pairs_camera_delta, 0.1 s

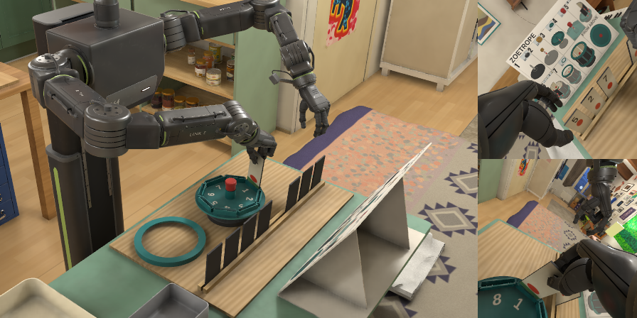R 48 0 1490, -3 77 64, 76 -40 52, 0, tips 13 32 104, 19 45 105, 6 43 105, -9 35 48, -18 35 43. L 195 -82 1561, -4 85 52, -63 -43 65, 40, tips 13 -13 105, 20 -65 106, 5 -65 106, -9 -34 55, -18 -33 50. Base. Camera 943, 4 -85 -53

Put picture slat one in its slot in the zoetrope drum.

R: position x=-4 y=+1 z=+6 rotation rx=-3.2 ry=+1.2 rz=-2.2 grip=+1 thumb thumb_x=+0 thumb_y=+14 thumb_z=-6 index index_x=-2 index_y=-6 index_z=-2 middle middle_x=-1 middle_y=-7 middle_z=-3 ring ring_x=+0 ring_y=+0 ring_z=+0 little little_x=+0 little_y=+0 little_z=+0 | L: position x=+0 y=+0 z=+0 thumb thumb_x=+0 thumb_y=+0 thumb_z=+0 middle middle_x=+0 middle_y=+0 middle_z=+0 ring ring_x=+0 ring_y=+0 ring_z=+0 little little_x=+0 little_y=+0 little_z=+0 | base forward=+0 left=+0 turn_left=+0.0
